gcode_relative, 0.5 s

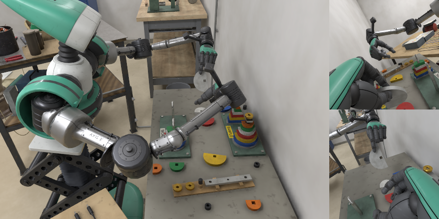R 524 -33 1021, -61 42 -68, 55 83 2, 20, tips 15 22 124, 15 71 125, 6 44 74, -10 40 66, -21 39 59. L 551 204 1014, -19 -54 -82, -7 84 -54, 0, tips 16 -40 124, 17 -57 125, 7 -45 63, -10 -43 56, -22 -42 50. Base. Camera 423 -851 1531, -3 83 -56, 100 1 -5

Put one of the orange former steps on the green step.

T1 G91 G1 X-56.7 Y-77.0 Z-35.5 A-10.3 B-16.9 C37.9 S12.2
T1 M100 (thumb) 0.1 -0.6 0.1
T1 M100 (index) 0.2 -4.0 0.1
T1 M100 (middle) 0.0 -1.2 -0.1
T2 G91 G1 X-13.9 Y14.3 Z-15.3 A27.4 B-3.3 C-11.8 S0.2
